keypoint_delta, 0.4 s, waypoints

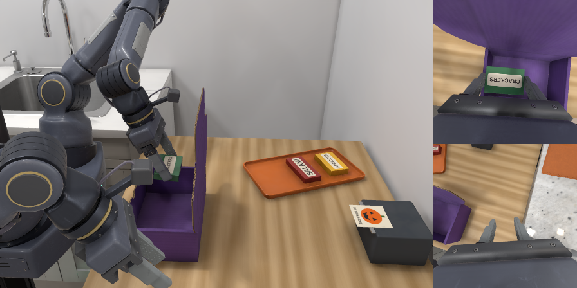R -81 415 391, 52 83 17, 30 0 -95, 40. L -109 473 760, 41 91 -1, -3 1 -100, 83. Base. Camera 596, 0 48 88, 100 0 0

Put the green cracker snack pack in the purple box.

R500500500 L502500440497501503499503494 B500500500
